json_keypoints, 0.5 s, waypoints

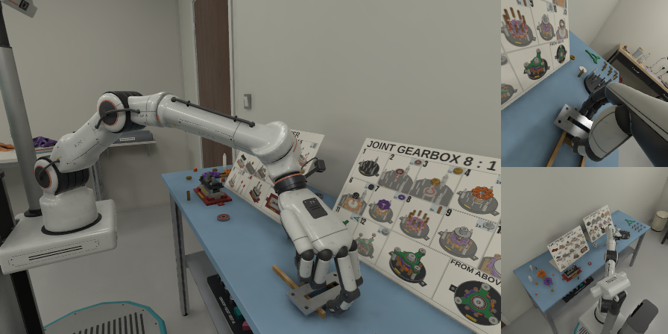R 550 -669 25, 0 0 -100, 6 -100 0, 53, tips 22 29 176, 33 103 178, 9 103 177, -14 58 83, -30 58 75. Base. Camera 232 -1001 387, 43 86 -26, 89 -45 -1
{"arm": {"points": [549.3, -669.6, 144.9, 547.5, -632.6, 25.0, 551.6, -705.7, 24.8], "thumb": [21.7, 28.6, 176.3], "index": [33.2, 102.9, 177.8], "middle": [9.0, 103.2, 177.3], "ring": [-13.6, 57.9, 83.4], "little": [-30.3, 57.8, 75.4]}, "base": [0.0, 0.0, 0.000]}

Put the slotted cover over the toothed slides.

{"arm": {"points": [549.3, -633.2, 212.3, 545.4, -604.0, 92.3, 553.5, -661.9, 92.2], "thumb": [22.5, 42.0, 174.4], "index": [32.4, 95.3, 176.6], "middle": [8.9, 96.4, 175.4], "ring": [-14.2, 60.5, 79.8], "little": [-30.7, 59.6, 72.3]}, "base": [0.1, 0.0, 0.000]}
